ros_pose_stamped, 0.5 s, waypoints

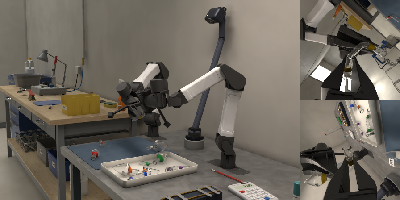R 309 -35 1030, -5 96 -29, -20 -29 -94, 14. L 283 -19 1079, -7 -100 -5, 90 -4 -42, 18. Camera 1057 1299 1331, -51 -85 -14, -85 52 1
right_pose: {position: {x: 0.3090, y: -0.0355, z: 1.0298}, orientation: {x: -0.800, y: 0.064, z: 0.079, w: 0.592}}
right_gripper: {position: 0.0140}
left_pose: {position: {x: 0.2829, y: -0.0194, z: 1.0792}, orientation: {x: 0.408, y: 0.597, z: -0.595, w: 0.351}}
left_gripper: {position: 0.0183}

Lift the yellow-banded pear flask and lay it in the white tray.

right_pose: {position: {x: 0.3019, y: -0.0345, z: 1.0277}, orientation: {x: -0.781, y: 0.126, z: 0.161, w: 0.589}}
right_gripper: {position: 0.0105}
left_pose: {position: {x: 0.2845, y: -0.0198, z: 1.0802}, orientation: {x: 0.407, y: 0.596, z: -0.593, w: 0.356}}
left_gripper: {position: 0.0143}
